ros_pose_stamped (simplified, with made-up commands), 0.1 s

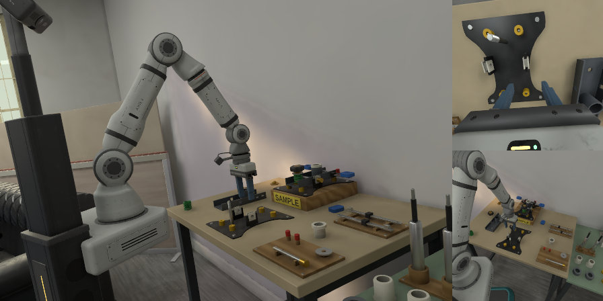R 435 -216 81, 0 -1 -100, 39 92 -1, 58. Base. Camera -552 -961 417, 77 63 -13, 61 -78 -14
pose: {position: {x: 0.4354, y: -0.2157, z: 0.0806}, orientation: {x: -0.202, y: -0.979, z: 0.005, w: 0.001}}
gripper: {position: 0.0579}
base: {forward: 0.0000, left: 0.0000, turn_left: 0.000}

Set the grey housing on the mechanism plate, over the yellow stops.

pose: {position: {x: 0.4832, y: -0.1750, z: 0.0844}, orientation: {x: -0.202, y: -0.979, z: 0.001, w: -0.001}}
gripper: {position: 0.0979}
